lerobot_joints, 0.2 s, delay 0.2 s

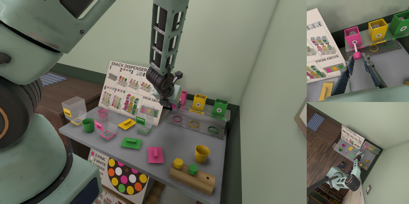R joints 41 40 29 128 2 -27 -27, 584 -91 153, 71 0 -71, 0 -100 0, 30. Torso joints 388. Base. Camera -32 -270 506, 80 37 -48, 45 -89 5
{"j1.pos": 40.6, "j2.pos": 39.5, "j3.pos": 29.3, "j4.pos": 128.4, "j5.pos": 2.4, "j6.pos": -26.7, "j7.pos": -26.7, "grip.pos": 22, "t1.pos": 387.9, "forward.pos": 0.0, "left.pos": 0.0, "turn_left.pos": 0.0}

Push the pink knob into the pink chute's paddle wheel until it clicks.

{"j1.pos": 40.3, "j2.pos": 39.8, "j3.pos": 29.1, "j4.pos": 127.5, "j5.pos": 2.5, "j6.pos": -26.1, "j7.pos": -26.8, "grip.pos": 0, "t1.pos": 387.9, "forward.pos": 0.2, "left.pos": 0.0, "turn_left.pos": 0.0}
